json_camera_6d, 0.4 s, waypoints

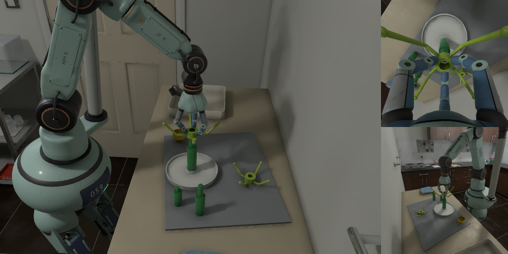R 6 9 1081, -1 82 57, 94 -18 28, 30, tips 0 -23 145, 20 12 145, -19 12 145. Base. Camera 818, 0 -83 -56
{"arm": {"position": [0.006, 0.009, 1.081], "rotation": [-0.331, -0.537, 0.776, 0.943, -0.179, 0.279], "gripper": 0.030, "thumb": [0.000, -0.023, 0.145], "index": [0.020, 0.012, 0.145], "middle": [-0.019, 0.012, 0.145]}, "base": [0.000, 0.000, 0.000]}

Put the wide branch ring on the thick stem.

{"arm": {"position": [0.006, 0.029, 1.096], "rotation": [-0.331, -0.536, 0.776, 0.943, -0.179, 0.279], "gripper": 0.015, "thumb": [0.000, 0.005, 0.128], "index": [-0.015, -0.009, 0.118], "middle": [0.016, -0.009, 0.118]}, "base": [0.000, 0.000, 0.000]}
